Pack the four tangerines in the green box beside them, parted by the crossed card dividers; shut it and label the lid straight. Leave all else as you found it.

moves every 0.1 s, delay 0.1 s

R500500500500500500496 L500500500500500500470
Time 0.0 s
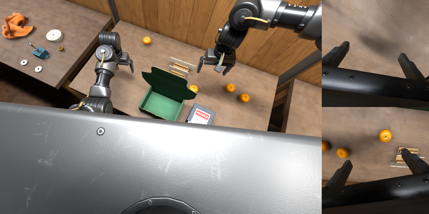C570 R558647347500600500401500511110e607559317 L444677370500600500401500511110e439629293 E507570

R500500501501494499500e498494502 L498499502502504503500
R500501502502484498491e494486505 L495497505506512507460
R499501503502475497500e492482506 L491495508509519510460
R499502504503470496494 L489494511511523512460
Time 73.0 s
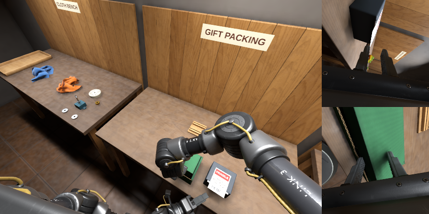C546 R524684328526587542548451573051e552584306 L549681291590515541511401513026e431645275 E515545

hold
hold
R500501501499500501508 L506506505
R500502500498500501500 L512512510
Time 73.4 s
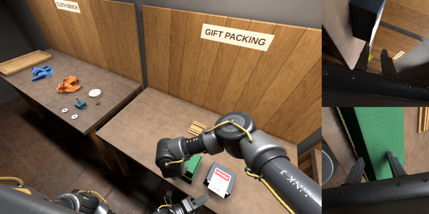C546 R525684328526587542548451573051e553584306 L550681291590515541510401514026e432646274 E515545

R499504498491500505500 L516513513
R498505495483500510500e532498503 L516510514500499501495
R497506494479500514500e538500502 L516507514
R496508494478500514500 L516504513
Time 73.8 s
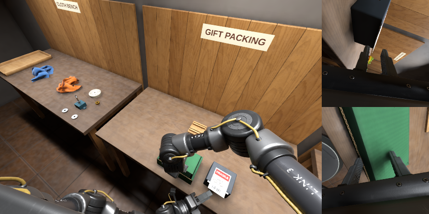C546 R524685327518595527552468579060e563584307 L556686296590515541510401514026e440646275 E515545

R497508495480500513500 L515501512500500500495
R497509496483500511500 L513501512
R498510498487500509500 L508500507
R498510499491500507500 L502500502500500500495
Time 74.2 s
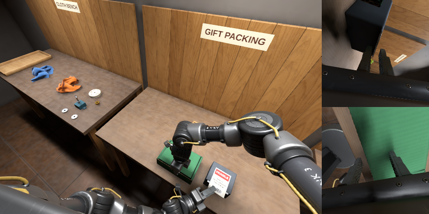C546 R523688326503600504555495584060e569585306 L562686301590515542510401514017e445645276 E515545

R499506499495500504500
L500501500500500500497
R499505499 L500501501
L500500501499500500497
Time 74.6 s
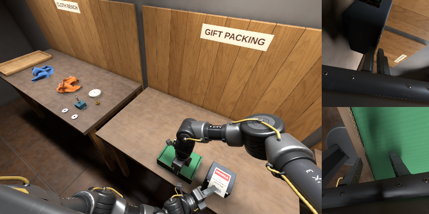C546 R523689326497600496555505584059e570586306 L562687301590515541510401514008e446645277 E515545

hold
L500501501500500500497
hold
hold
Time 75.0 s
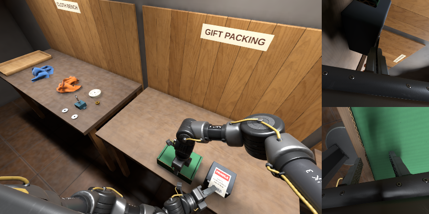C546 R523689326497600496555505584059e570586307 L563686302590514542509401513000e446645277 E515545

hold
R499492500
R500480502499502501496 L500502501e500498504
R503477508500511500500 L501491502500500501500e498497508
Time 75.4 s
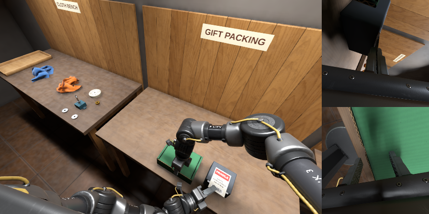C546 R523687326497600496555505583059e572583307 L563685301590513542509401513000e446645277 E515545

R505481512502522500495 L501479503502500500500
R506485516503529500495 L500469506504500498500
R507486519504532500500 L494470509504500498500
R507487519504533499496 L481480517502500498500
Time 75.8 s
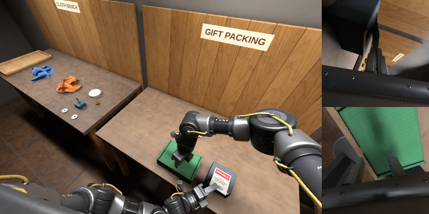C546 R524680330496600499575503566050e575581307 L562678302590512542508401510000e444644280 E515545

R508488520504534499500 L466491526
R507488520504534499495 L457498531500499499500
R508487520504534499500 L455501532e462488520
R508487519504533499496 L455502532501499500500
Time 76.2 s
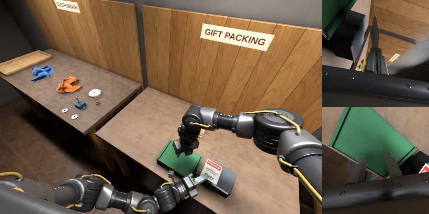C546 R528675338499600506598500522041e577581307 L550673312590510543507401509000e431641287 E515545

R509487519505533499500 L455502533
R508487518505533499495e493489504 L455501532500499500500
R508487518504532500500e492487505 L457501531
R507489516503528500500e492488504 L463502526
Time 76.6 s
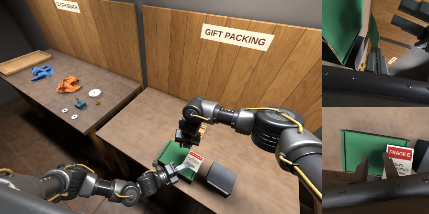C546 R531668347505599513595499468032e574577308 L529674327589510544507401508000e412634295 E515545

R505492511502521499500e491490503 L472501520
R503496506502511499500e494492502 L486500510
L495500503500499500500
R501500499500500500497
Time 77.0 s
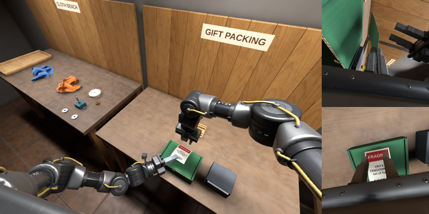C546 R534666351509599514584500445032e572574309 L520674334589510544507401509000e407631297 E515545

R501499499
hold
hold
hold
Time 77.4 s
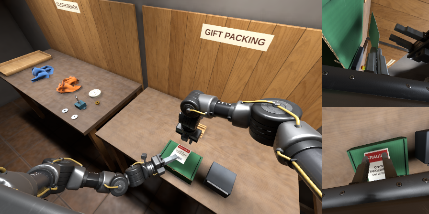C546 R534666351509599514584500445029e572574309 L519674334589510545506401509000e407631297 E515545

hold
hold
R500511500 L501507500
R500522500 L501513499
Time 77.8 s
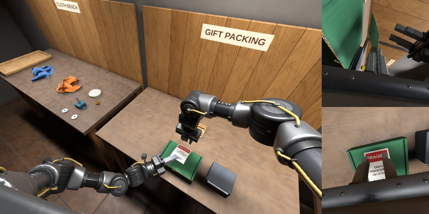C546 R534667352509599514584500445029e572575309 L519675334589510545506401508000e407631296 E515545

R499527499501500500500 L500516499
R499527499 L500515499
R499527499 L500514498497500502500
R499526500 L499512497494500504500
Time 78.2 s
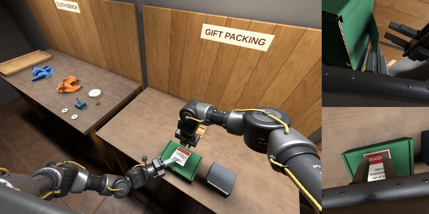C546 R533679351509599514584500445029e569582307 L520682333589511545507401510000e410634294 E515545

R500521499 L498511497492500505500
R500515500 L498511497492500505500
R500511500 L499507499495500503500
R500510500
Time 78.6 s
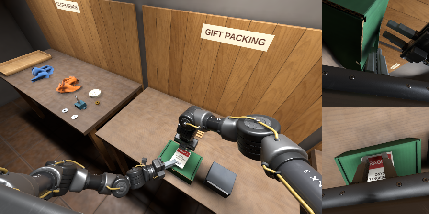C546 R533686351509599514584500445029e566587305 L519686333588521543513403520000e409633295 E515545

R500510499 L500500500
R500509500
R500505500
hold
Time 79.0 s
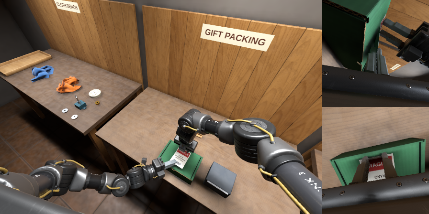C546 R533689351509599514584500445029e565589305 L519686333588521543513403520000e409633296 E515545

hold
L500500499500500500513
hold
hold
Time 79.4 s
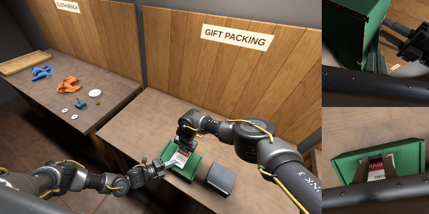C546 R533689351509599514584500445029e565589305 L519686333588521543513403520013e409633295 E515545

hold
L497500496
L491498491
L484497486
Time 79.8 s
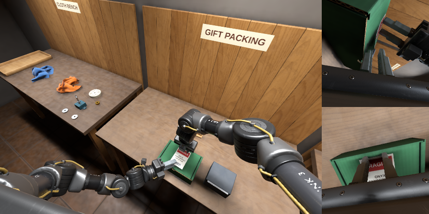C546 R533689351509599514584500445029e564589305 L517685331588521543513403520013e407632295 E515545

L479497483
L483504483498500501497
L490515487494500504500e494499498
L497522491492500505500e502501502
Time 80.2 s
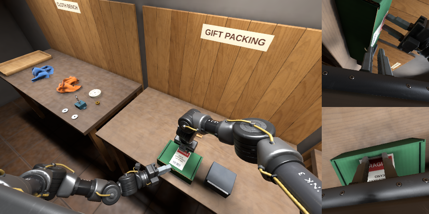C546 R534689352509598515584500445029e565589305 L511687324587525542516404523010e401631292 E515545

L501524495492500505500
R499502498 L503520498494500504500
R497502494 L504512504
R494502491 L505505505
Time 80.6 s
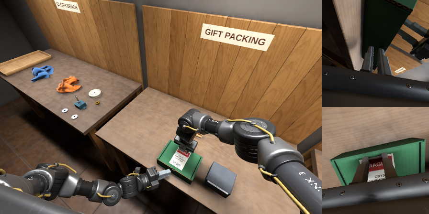C546 R533689351509598515584500445029e565589305 L511695323586532540521407531010e403632292 E515545

R493502489 L503501503500500500503
R492502487 L501500501
R491502486
R489502484 L501499501500500500496
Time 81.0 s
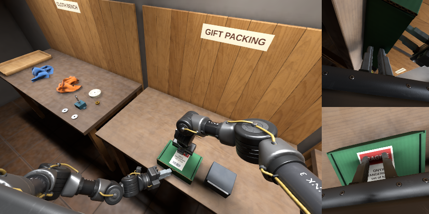C546 R531689347509598515584500446029e566589305 L512696324586533540521407531013e405632292 E515545

R489502483
R489502483
R490501484
R489501483 L501500501
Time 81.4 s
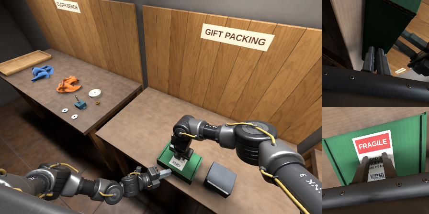C546 R526689340509598515584500446029e566591304 L512695324586532540521407531008e404632292 E515545

R489501483
R490501484
R490501485
R491501485
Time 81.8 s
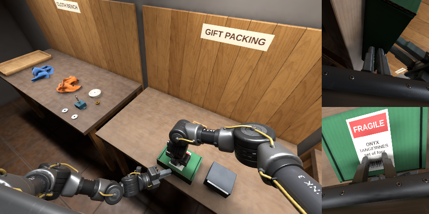C546 R521689332509598515584500445029e565593303 L512695324586532540521407531008e404632292 E515545

R490501485
R493501488
R496500494
hold
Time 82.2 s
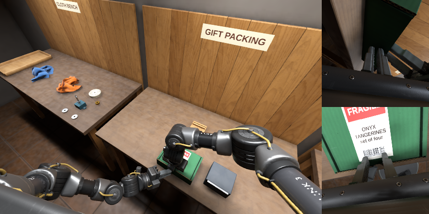C546 R518690328509599515584500445029e564594303 L512695324586532540521407531008e404632292 E515545

hold
hold
hold
R501489500e502491504 L488496498
R503478498501499500506e506484507 L476490498500500500514
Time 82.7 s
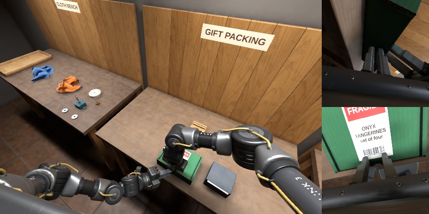C546 R518688328509599514584500445029e564593303 L510695323586532540521407531008e403632292 E515545

R511475490504496499500e515477509 L469481507
R521480480507492497513e520475509 L470471518500501500529
R529484473509488496500e523478506 L470465527
R533486470509487496507e519478505 L471462530500500500523
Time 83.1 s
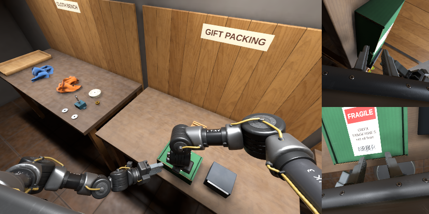C546 R526679321510596525589502455042e573583307 L498684330586533539521407531037e390621297 E515545

R534487468510487496500e516482504 L471461531
R534487468510487496507e508485503 L472462530500500500509
R532487468510486496500e496484505 L475469525
R531487470509487495504e481486506 L482477519
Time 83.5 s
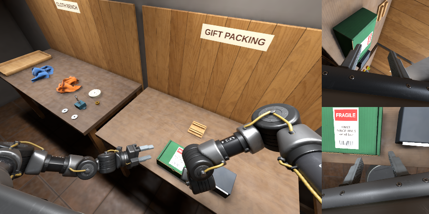C546 R538674309509592539596503471056e576578308 L487670341586533540521407531060e380610301 E515545

R526489475508489496500e469490505 L490486511
R519492482506492497500e464494503
R510496490503496498500e474498502
R503499497e488500500
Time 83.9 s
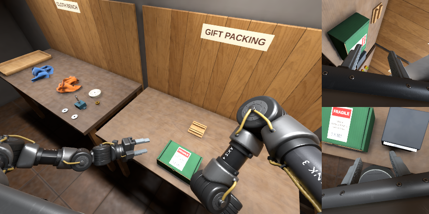C546 R548670299506587550599501486060e565573310 L483665345586533540521407531060e376604302 E515545

Re496500500
R501500501
hold
hold
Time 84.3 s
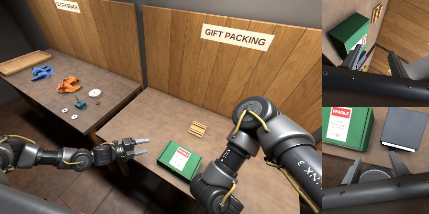C546 R548670299507587549599500486060e564573310 L483665345586533540521407531060e376604302 E515545

hold
hold
hold
hold
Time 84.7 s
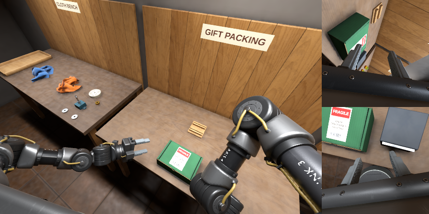C546 R548670299507587549599500486060e564573310 L483665345586533540521407531060e376604302 E515545

hold
hold
hold
hold
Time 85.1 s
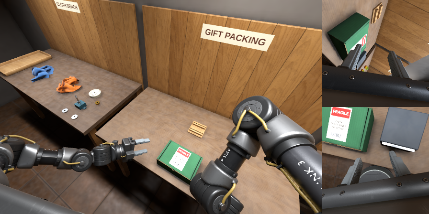C546 R548670299507587549599500486060e564573310 L483665345586533540521407531060e376604302 E515545

done
